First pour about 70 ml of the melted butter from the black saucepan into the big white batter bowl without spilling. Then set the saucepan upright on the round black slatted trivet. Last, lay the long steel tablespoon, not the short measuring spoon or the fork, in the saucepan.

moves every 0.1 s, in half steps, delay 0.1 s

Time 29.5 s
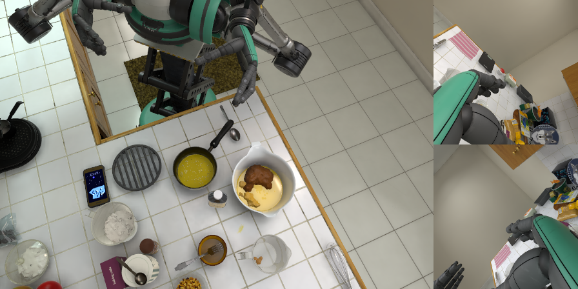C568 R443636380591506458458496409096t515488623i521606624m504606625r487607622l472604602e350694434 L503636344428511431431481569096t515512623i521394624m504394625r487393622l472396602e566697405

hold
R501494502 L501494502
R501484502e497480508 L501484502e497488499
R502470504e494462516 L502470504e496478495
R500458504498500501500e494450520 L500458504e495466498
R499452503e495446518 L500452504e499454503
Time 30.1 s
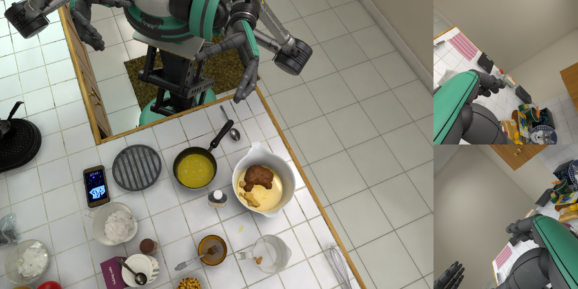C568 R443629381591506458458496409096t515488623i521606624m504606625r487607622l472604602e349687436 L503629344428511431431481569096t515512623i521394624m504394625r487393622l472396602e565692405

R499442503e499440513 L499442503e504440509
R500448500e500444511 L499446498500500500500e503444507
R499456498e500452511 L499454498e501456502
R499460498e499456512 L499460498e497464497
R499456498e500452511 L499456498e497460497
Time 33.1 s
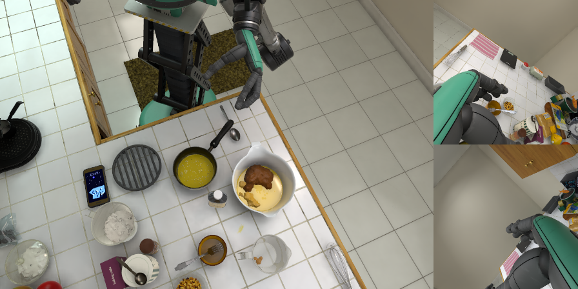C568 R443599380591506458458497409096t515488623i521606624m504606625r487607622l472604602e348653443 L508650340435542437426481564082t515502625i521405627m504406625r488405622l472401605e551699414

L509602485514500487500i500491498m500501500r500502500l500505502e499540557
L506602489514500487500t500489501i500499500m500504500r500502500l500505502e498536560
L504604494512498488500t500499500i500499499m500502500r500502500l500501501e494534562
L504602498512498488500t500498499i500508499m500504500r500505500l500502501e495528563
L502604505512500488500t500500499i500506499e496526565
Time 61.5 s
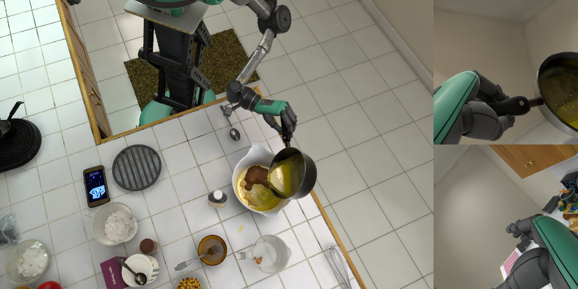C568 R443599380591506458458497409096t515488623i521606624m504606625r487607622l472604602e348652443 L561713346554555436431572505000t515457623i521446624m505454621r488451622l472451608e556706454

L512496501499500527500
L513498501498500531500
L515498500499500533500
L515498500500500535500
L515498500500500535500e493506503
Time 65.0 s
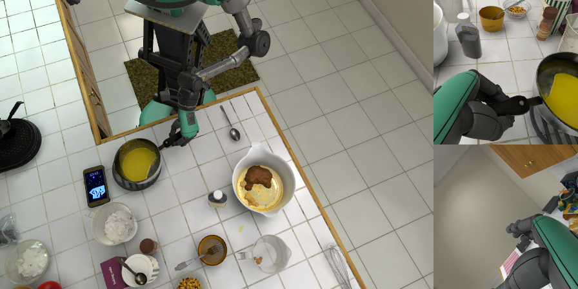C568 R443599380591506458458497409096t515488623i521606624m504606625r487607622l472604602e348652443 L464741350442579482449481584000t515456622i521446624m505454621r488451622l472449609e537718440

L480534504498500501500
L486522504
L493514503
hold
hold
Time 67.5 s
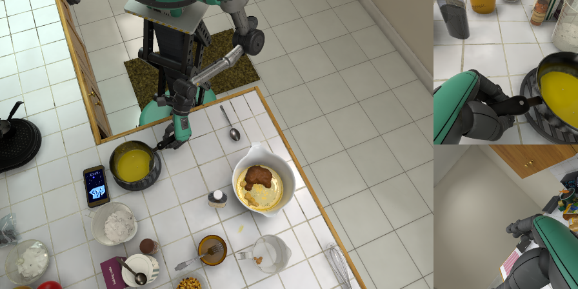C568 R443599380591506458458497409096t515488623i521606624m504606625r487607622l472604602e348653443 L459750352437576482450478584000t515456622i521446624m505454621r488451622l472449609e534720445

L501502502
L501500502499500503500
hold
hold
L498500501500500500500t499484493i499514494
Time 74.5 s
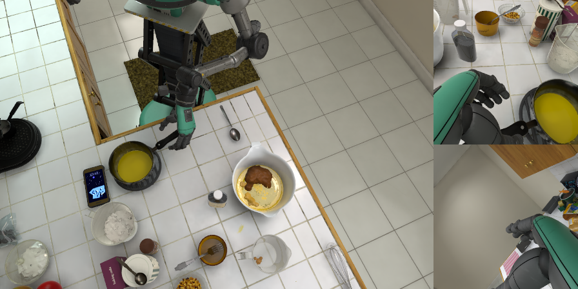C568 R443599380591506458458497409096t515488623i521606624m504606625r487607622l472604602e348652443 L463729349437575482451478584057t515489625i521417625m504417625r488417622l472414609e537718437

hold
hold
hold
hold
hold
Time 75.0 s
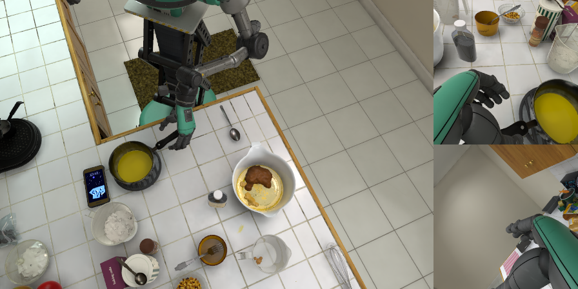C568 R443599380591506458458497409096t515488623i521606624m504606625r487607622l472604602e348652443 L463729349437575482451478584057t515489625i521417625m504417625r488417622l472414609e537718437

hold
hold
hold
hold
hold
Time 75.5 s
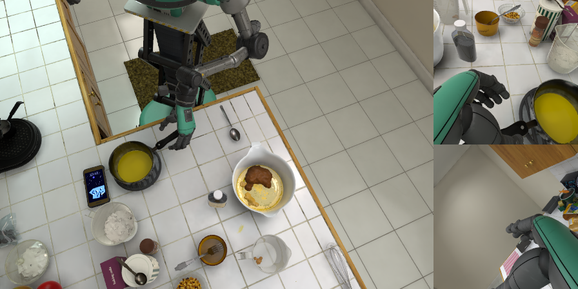C568 R443599380591506458458497409096t515488623i521606624m504606625r487607622l472604602e348652443 L463729349437575482451478584057t515489625i521417625m504417625r488417622l472414609e537718437

hold
hold
hold
hold
hold
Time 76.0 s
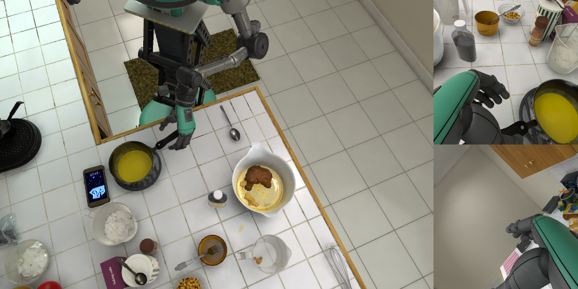C568 R443599380591506458458497409096t515488623i521606624m504606625r487607622l472604602e348652443 L463729349437575482451478584057t515489625i521417625m504417625r488417622l472414609e537718437

hold
hold
hold
hold
hold
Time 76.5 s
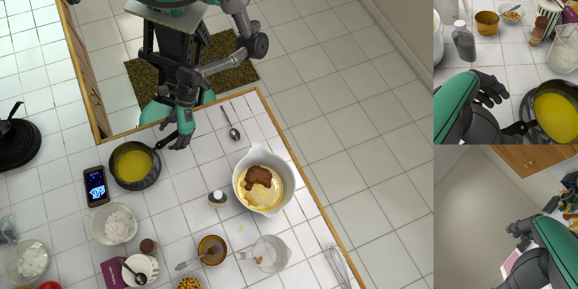C568 R443599380591506458458497409096t515488623i521606624m504606625r487607622l472604602e348652443 L463729349437575482451478584057t515489625i521417625m504417625r488417622l472414609e537718437

hold
hold
hold
hold
hold
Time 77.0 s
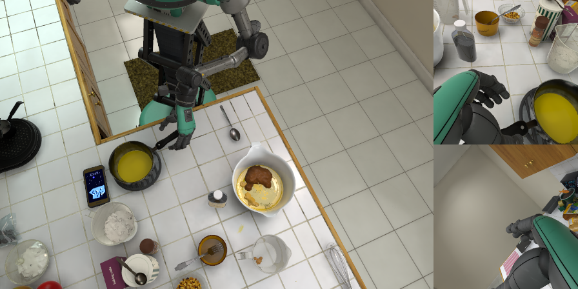C568 R443599380591506458458497409096t515488623i521606624m504606625r487607622l472604602e348652443 L463729349437575482451478584057t515489625i521417625m504417625r488417622l472414609e537718437

hold
hold
hold
Lt500503500i499496501m500505498r500501499
Lt500510501i498489501m500518489r500515495l501507500
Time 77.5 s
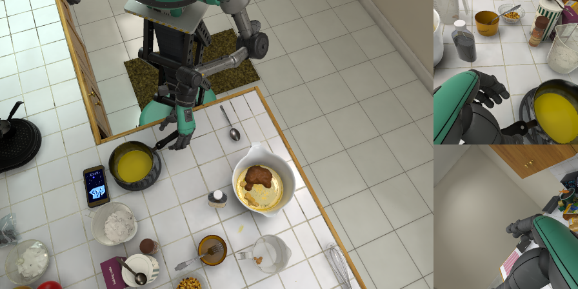C568 R443599380591506458458497409096t515488623i521606624m504606625r487607622l472604602e348652443 L463729349437575482451478584057t515489625i520416626m504418625r488417622l472414609e537718437

Lt500517500i496483500m501532473r501535478l504529494
Lt501519498i496483497m502531461r502537459l506543475
Lm501518464r502524458l505535454
Lm501506482r501508472l501515462
Lm501502493r501501489l501501479
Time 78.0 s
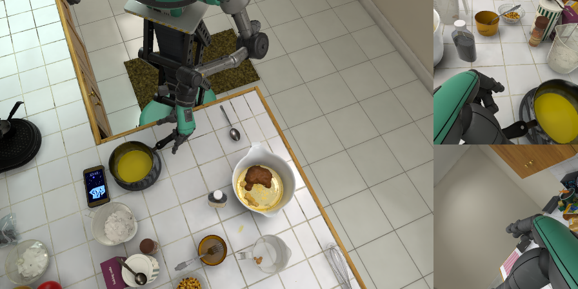C568 R443599380591506458458497409096t515488623i521606624m504606625r487607622l472604602e348652443 L463729349437575482451478584069t515511623i516399625m506456578r490460573l478462567e537718437

Lt500501500m500501496r500500494l501500494
Lt499493501i499501500m500500496r500499496l501500497
L505500502500496500500t499487501i499507500r500500497
L512498508500492500500t500485501i500510500
L522498516499486498500t500488500i500508499
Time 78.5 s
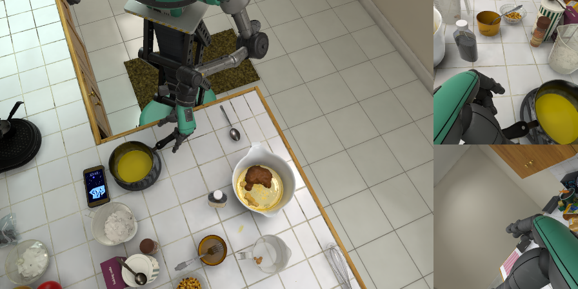C568 R443599380591506458458497409096t515488623i521606624m504606625r487607622l472604602e348652443 L465729350438575480447478582050t515498624i515409626m506456574r490460566l479461560e537718438

L534498522498478496500t500488500i500509499
L543500529500472496500t500487500i500511500
L548500534499468494500t500488500i500512500
L547502532498466495500t500490500i500512500
L542504530498464495500t500491500i500511500e496502535
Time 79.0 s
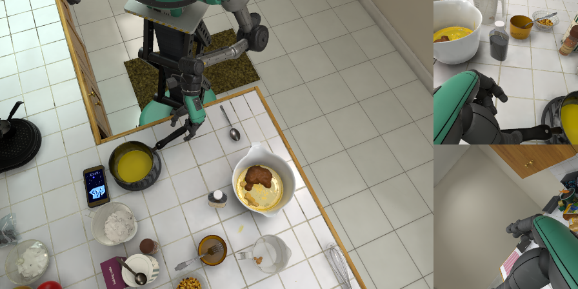C568 R443599380591506458458496409096t515488623i521606624m504606625r487607622l472604602e348652443 L476729357448577465428482567026t515481624i515424625m506456574r490460566l479461560e538719449

L538504527499464494500t500493500i500505500
L535504526499464492500t500498500i500504500
L535506524497464493500t500499499i500504499
L532508523498464495500t501489497i501514497m500500498r500499498l500499498
L532510523499466494500t500498500i500502500m500500501r500500499l500500499
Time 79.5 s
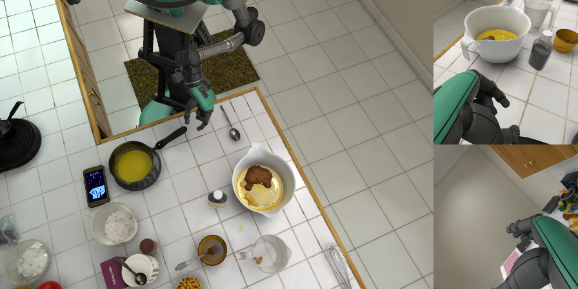C568 R443599380591506458458497409096t515488623i521606624m504606625r487607622l472604602e348652443 L488731364469579448408487536008t515470623i516438624m506456573r490460565l479461559e534720456

L533512525499466494500t501490498i501509498m500500499r500500498l500500499e485504515
L535518524499464494500t500505501i499494501m500500501r500500501l500500501e487504515
L535522524499464494500t500505501e482504519
L534522522498464495500e470506526
L534522522498466495500e468506527
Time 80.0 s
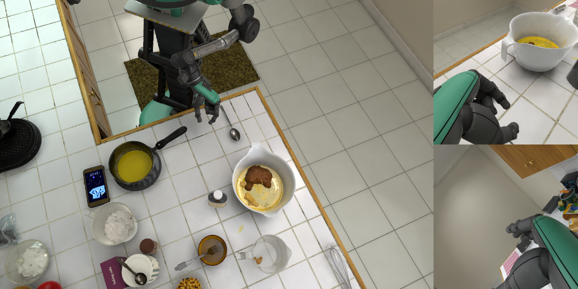C568 R443599380591506458458496409096t515488623i521606624m504606625r487607622l472604602e348652443 L498737370491580440400492504015t515474624i515432625m506457574r490460566l479461560e529721462

L535526524499466492500e475504522
L537528525499464492500e481502517
L539530524498464495500e483502516
L542534525498466496500
L539538524500470496500
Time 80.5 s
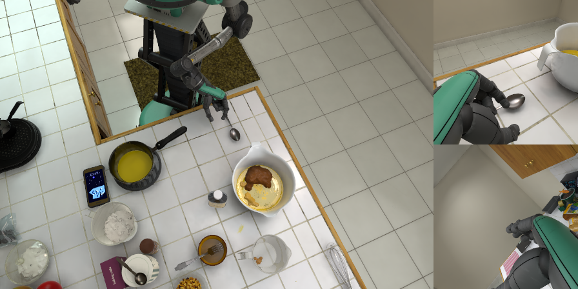C568 R443599380591506458458497409096t515488623i521606624m504606625r487607622l472604602e348653443 L509744376513579439403497475015t515475624i515432625m506457574r490460566l479461560e523722467

L536540521500474496500
L530540518498482496500
L521538513499490498500
L515528509
L507518506502498499500
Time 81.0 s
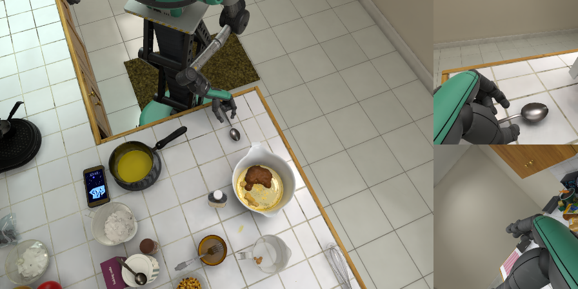C568 R443599380591506458458497409096t515488623i521606624m504606625r487607622l472604602e348652443 L516754380524578442408500462015t515475624i515432625m506457574r490460566l479461560e522721471

L503508501
L500502500
hold
hold
L500500500
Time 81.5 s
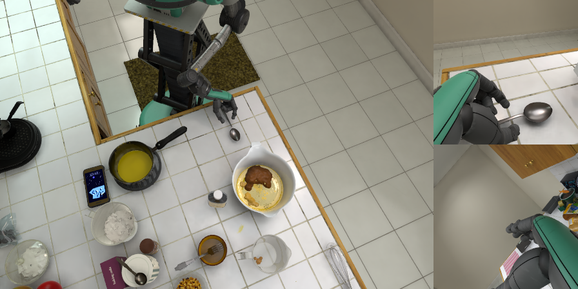C568 R443599380591506458458497409096t515488623i521606624m504606625r487607622l472604602e348653443 L517755381524578443408500461015t515475624i515432625m506457574r490460566l479461560e522721472

hold
hold
hold
hold
hold
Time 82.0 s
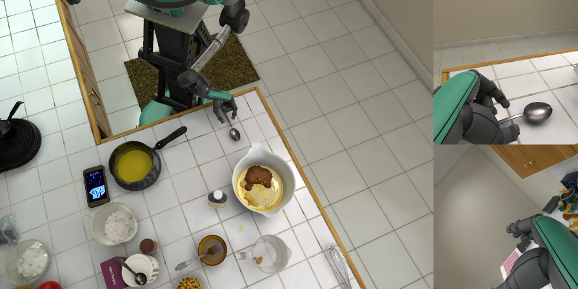C568 R443599380591506458458497409096t515488623i521606624m504606625r487607622l472604602e348653443 L517755381524578443408500461015t515475624i515432625m506457574r490460566l479461560e521721472

hold
hold
hold
hold
L500502500
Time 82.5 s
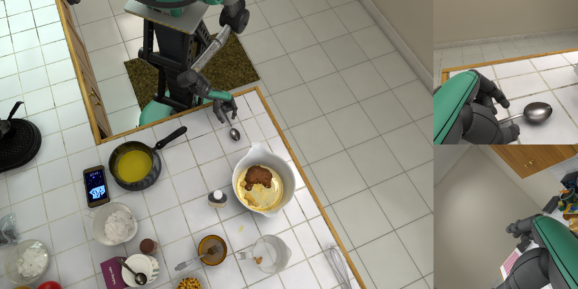C568 R443599380591506458458497409096t515488623i521606624m504606625r487607622l472604602e348653443 L517755381524578443408500461015t515475624i515432625m506457574r490460566l479461560e521721472

L503508501498502501500
L503512501498504501500
L503510501
L503510501500502500500e511498500
L502510499
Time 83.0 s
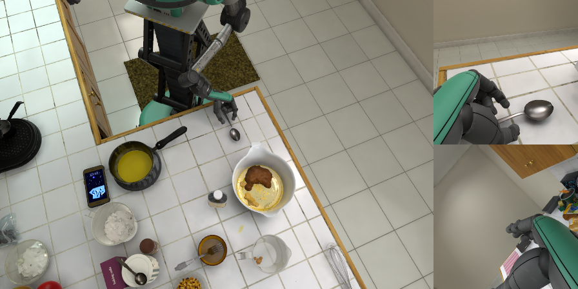C568 R443599380591506458458497409096t515488623i521606624m504606625r487607622l472604602e348653443 L517758381523578441407500463015t515475624i515432625m506457574r490460566l479461560e523720472

L500508500500502500500
L500508500
L500508500
L500508500
L500508500
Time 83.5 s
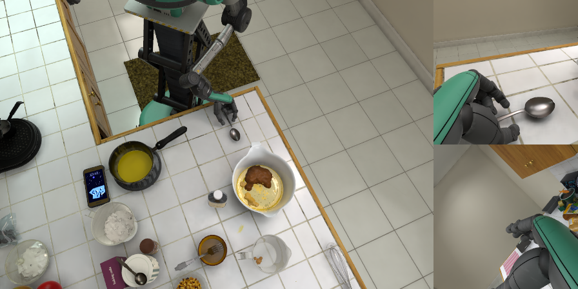C568 R443599380591506458458497409096t515488623i521606624m504606625r487607622l472604602e348653443 L517760381522578441407500464015t515475624i515432625m506457574r490460566l479461560e523720472

L500508500
L500506500
L500508500
L500508500
L500508500
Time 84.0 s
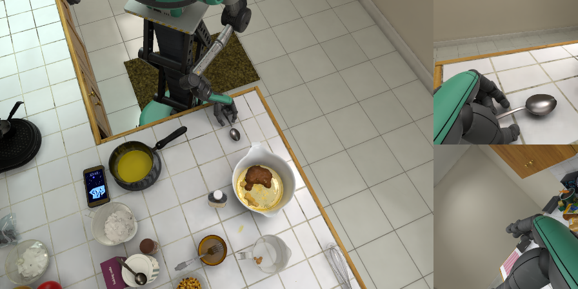C568 R443599380591506458458497409096t515488623i521606624m504606625r487607622l472604602e348653443 L517762381522578441407500464015t515475624i515432625m506457574r490460566l479461560e523720472

L500506500
L500498500
L500498500t498500500
hold
hold
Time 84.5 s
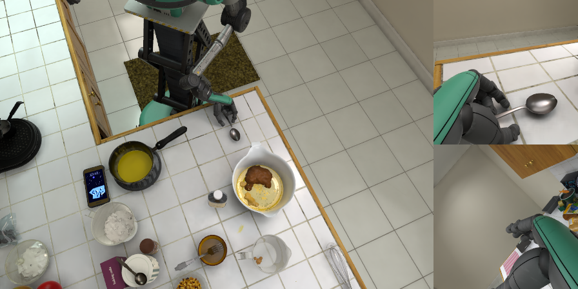C568 R443599380591506458458497409096t515488623i521606624m504606625r487607622l472604602e348653443 L517762381522578441407499464015t515474624i515432625m506457574r490460566l479461560e523720472

hold
hold
Lt500497500i500502500
Lt500496500i500503500
Lt500496500i500503500
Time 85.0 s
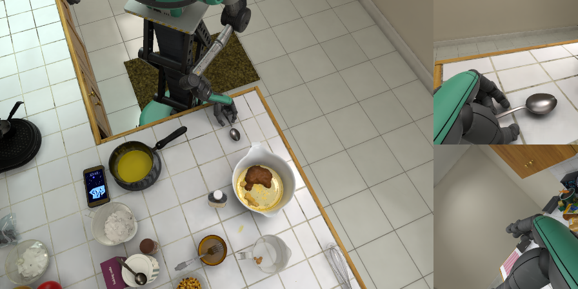C568 R443599380591506458458497409096t515488623i521606624m504606625r487607622l472604602e348653443 L517762381522578441407499464012t515472624i515434625m506457574r490460566l479461560e523720472

Lt500496500i500503500
Lt499497500i500503500
Lt499497500i500504500
Lt499496500i500504500
Li500504500
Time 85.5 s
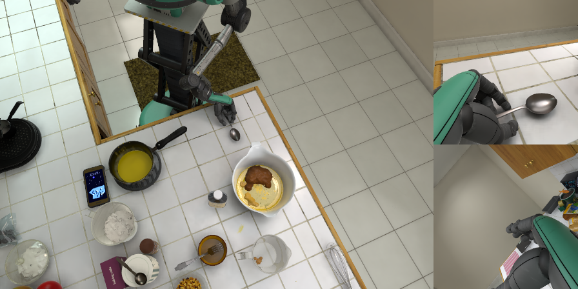C568 R443599380591506458458497409096t515488623i521606624m504606625r487607622l472604602e348653443 L517762381522578441407499464004t515467624i516439625m506457574r490460566l479461560e523720472

Lt500496500i501504500
Lt500496500i501504500
Lt499496500i500504500
Lt499496500i500504500
Lt499496500i500504500
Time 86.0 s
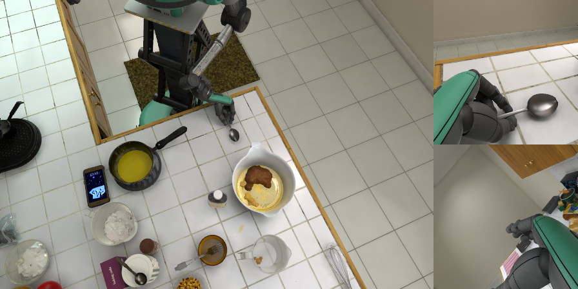C568 R443599380591506458458497409096t515488623i521606624m504606625r487607622l472604602e348653443 L517762381522578441407499464000t515462625i516444626m506457574r490460566l479461560e523720472

Lt499499500i500502500
Lt500494498i501506498m500500499r500500499l500500499
Lt501489495i502511495m500500497r500500497l500500497
Lt501490496i502509496l501500497
Lt500495499i501504499m500500497r500500497
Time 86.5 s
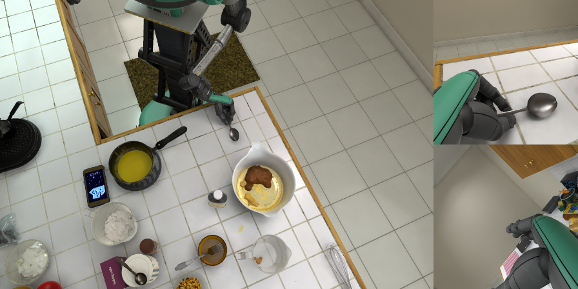C568 R443599380591506458458497409096t515488623i521606624m504606625r487607622l472604602e348653443 L517763381522578441407499464000t516458623i517448624m506457571r490460563l479461557e523720472

L500498500t500496499m500500497r500500497l501499498
L500492500t499502501i499498501m500500503r500500503l500500503
L500486500t500498499i500502499m500500503r500500502l500500502
L500476500t500496498i500504498m500500499r500499499l500500499
L500466500t501494498i501506498r500500497
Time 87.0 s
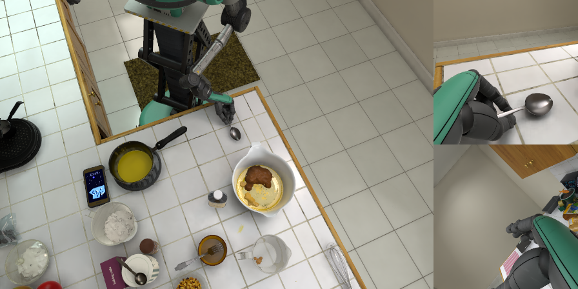C568 R443599380591506458458497409096t515488623i521606624m504606625r487607622l472604602e348653443 L517760381522578441407499464000t515459624i517447625m506457572r490459564l479460557e523720473

L501462502m500500497r500500497
L501464502m500500497r500500497l500500498
L500472500i501505498m500500497l500499498
L499482498t500493498i501507498m500500497r500499497l500499498
Lt501492497i502508497m500500497l500499498
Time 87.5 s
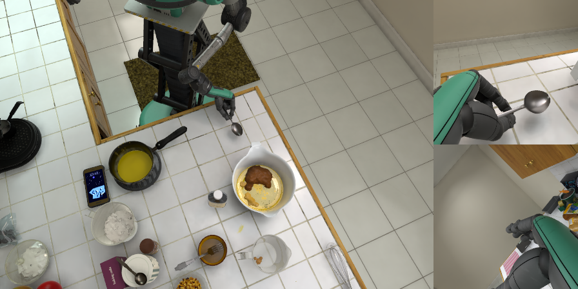C568 R443599380591506458458497409096t515488623i521606624m504606625r487607622l472604602e348653443 L517752381522578441407499464000t515459624i517448625m506456567r490459559l479459554e523720473

Lt501490497i502509497r499499498l500499498
Lt501489496i502510496m500499498r499499498
Lt501488495i501511495m500499498l500499499
Lr500499499
Lr500499499
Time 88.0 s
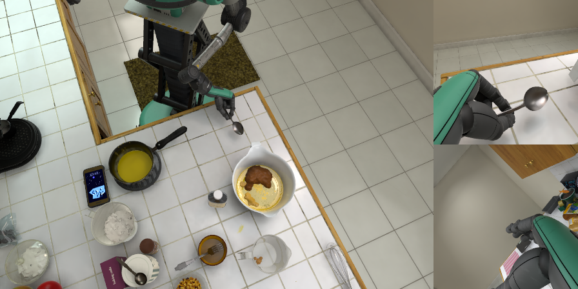C568 R443599380591506458458497409096t515488623i521606624m504606625r487607622l472604602e348653443 L517752381522578441407499464000t515458623i517449624m506455563r490458556l478458551e523720473

Lt502488496
hold
hold
hold
hold
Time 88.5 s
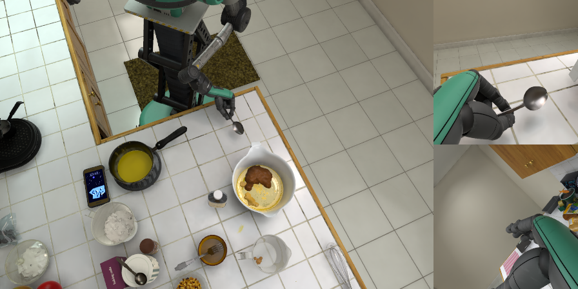C568 R443599380591506458458497409096t515488623i521606624m504606625r487607622l472604602e348653443 L517752381522578441407500464000t515458623i517449624m506455563r490457556l478458551e523720473

hold
hold
hold
hold
hold
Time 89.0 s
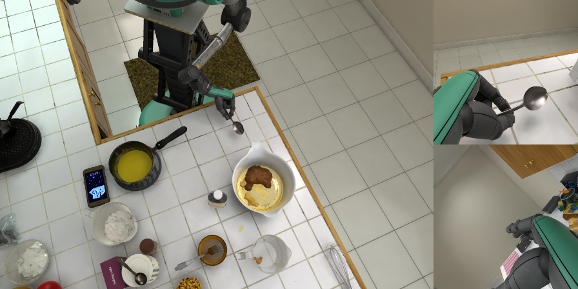C568 R443599380591506458458497409096t515488623i521606624m504606625r487607622l472604602e348653443 L517752381522578441407500464000t515458623i517449624m506455563r490457556l478458551e523720473

hold
hold
hold
hold
hold
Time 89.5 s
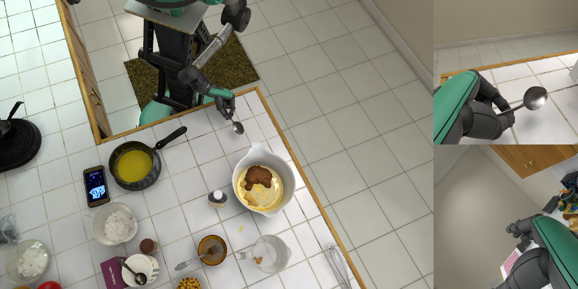C568 R443599380591506458458497409096t515488623i521606624m504606625r487607622l472604602e348653443 L517752381522578441407500464000t515458623i517449624m506455563r490457556l478458551e523720473

hold
hold
hold
hold
hold
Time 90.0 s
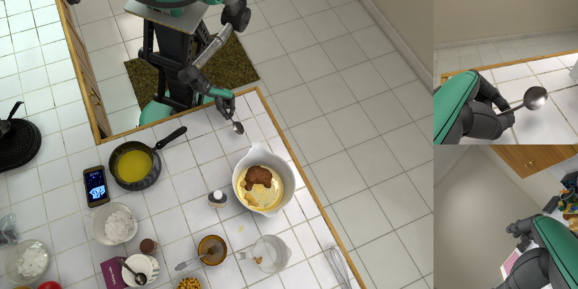C568 R443599380591506458458497409096t515488623i521606624m504606625r487607622l472604602e348653443 L517752381522578441407500464000t515458623i517449624m506455563r490457556l478458551e523720473

hold
hold
hold
hold
hold
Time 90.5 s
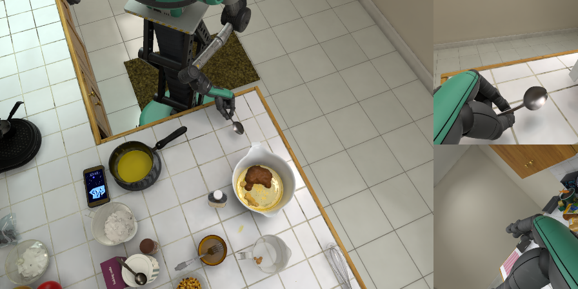C568 R443599380591506458458497409096t515488623i521606624m504606625r487607622l472604602e348653443 L517752381522578441407500464000t515458623i517449624m506455563r490457556l478458551e523720473

hold
hold
hold
hold
hold
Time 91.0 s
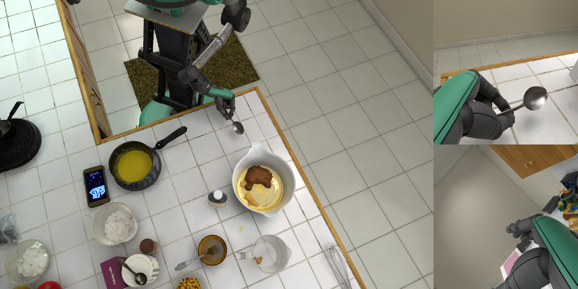C568 R443599380591506458458497409096t515488623i521606624m504606625r487607622l472604602e348653443 L517752381522578441407500464000t515458623i517449624m506455563r490457556l478458551e523720473

hold
hold
hold
hold
L495492498499504498500
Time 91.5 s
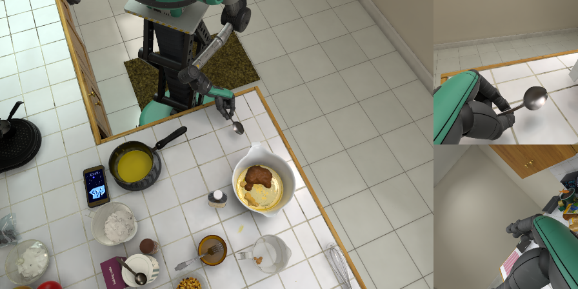C568 R443599380591506458458497409096t515488623i521606624m504606625r487607622l472604602e348653443 L517752381522578441407500464000t515458623i517449624m506455563r490457556l478458551e523720473

L487482495499508498500
L475466487500514500500e511502486
L463452481500522500500e514504478
L455442476500528500500e512506473
L447438473500532500500e507508466
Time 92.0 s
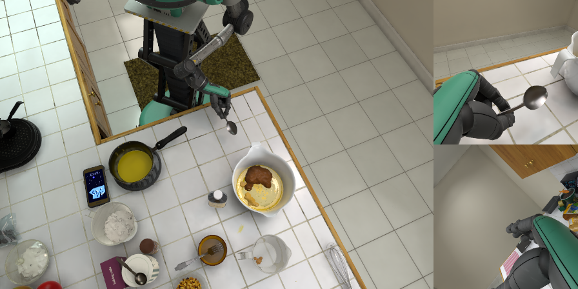C568 R443599380591506458458497409096t515488623i521606624m504606625r487607622l472604602e348653443 L509742377513578438402500479000t515457623i517449624m506455563r490457556l478458551e525721468

L443444470502534499500
L442454469504536498500
L439468466506536499500
L437480466508534499500
L437488466508534499500e488508453
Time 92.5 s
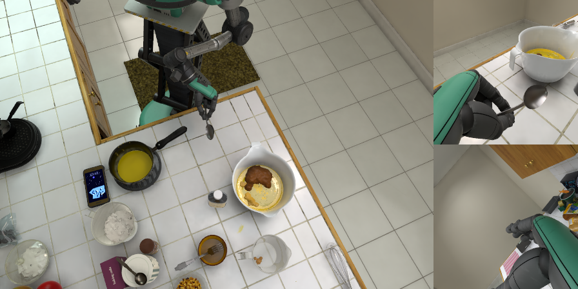C568 R443599380591506458458497409096t515488623i521606624m504606625r487607622l472604602e348653443 L490731367493581442401501515000t515457623i517449624m506455563r490457556l478458551e523724457

L437490466508534499500e490506452
L436490465508534499500
L438490464508534499500
L436492465508534499500
L437492466508534499500
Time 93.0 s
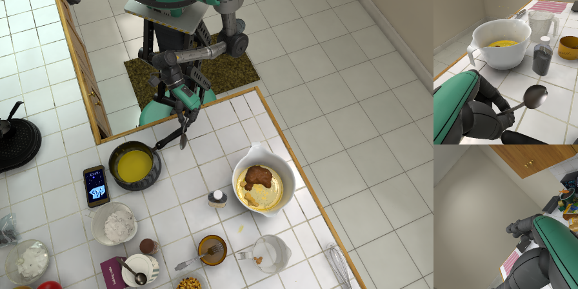C568 R443599380591506458458497409096t515488623i521606624m504606625r487607622l472604602e348653443 L474729359479585452409501542000t514457623i517449624m506455563r490457556l478458551e518725444

L436490465508536499500
L436490465508534499500e479494448
L436490465508534499500
L436490465509534496500
L437494466509532496500e473488444
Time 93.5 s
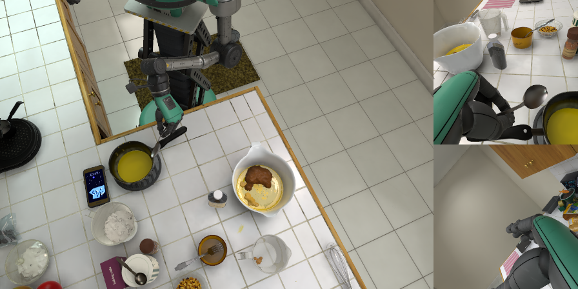C568 R443599380591506458458497409096t515488623i521606624m504606625r487607622l472604602e348653443 L456727350468589468427498569000t514457623i517449624m506455563r490457556l478458551e511724431

L437496466511528495500e482480434
L442502467514522492500e473476433
L445508470517514488500e463472435
L452516475517506488500e463470440
L462516478516502486500e462472453
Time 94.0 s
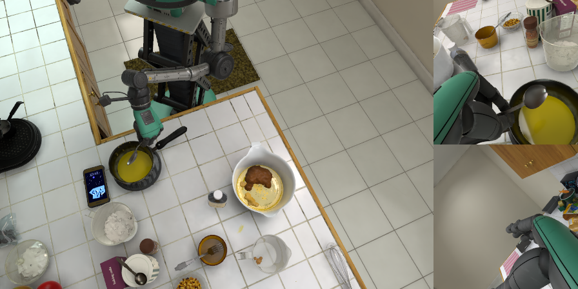C568 R443599380591506458458497409096t515488623i521606624m504606625r487607622l472604602e348653443 L440730341473595488440493579000t514457623i517449624m506455563r490457556l478458551e503717413

L474510485511500491500e466480471
L483504492507500495500
L495502498503500497500t502491497i502509497
Lt502495498i501505498
Lt501497499i500504499
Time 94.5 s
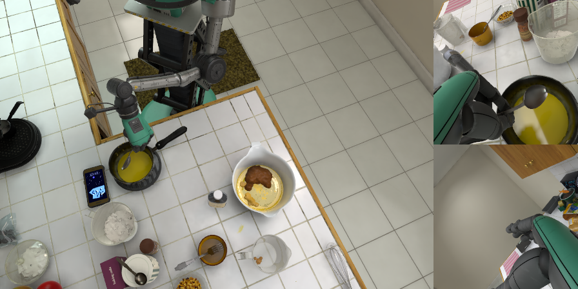C568 R443599380591506458458497409096t515488623i521606624m504606625r487607622l472604602e348653443 L437731340477597493440492579000t515457623i517449625m506455563r490457556l478458551e498714409

Lt501496499m500500501r500500501l501501501
hold
Li501505498m500500502r500500501
hold
Lr500500501
